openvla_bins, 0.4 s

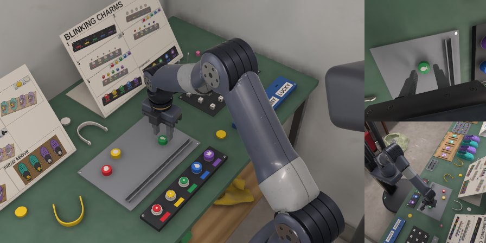R -58 36 1403, 2 70 72, 84 38 -39, 38. Base. Camera 1874, 0 -70 -71

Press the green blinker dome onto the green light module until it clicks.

127 128 130 128 128 130 88 128 128 128
